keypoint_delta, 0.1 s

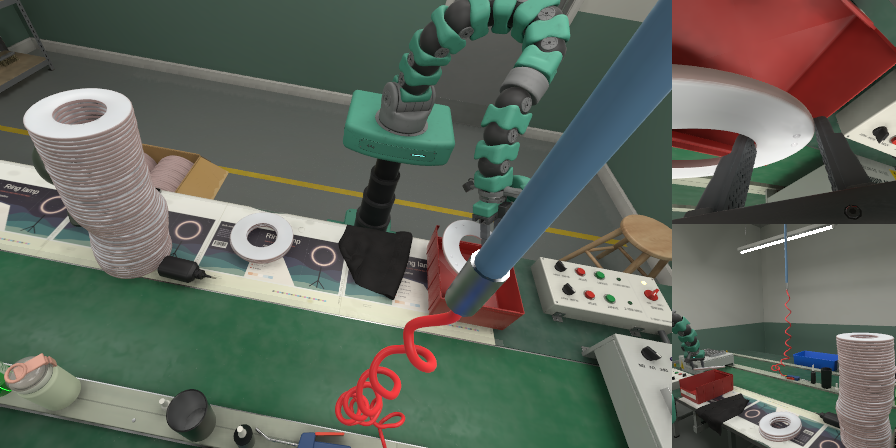R 504 675 581, 29 89 -37, 78 0 62, 49. Camera 860, 8 75 66, 99 -11 0

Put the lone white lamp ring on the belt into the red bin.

R523522502519499508496498501
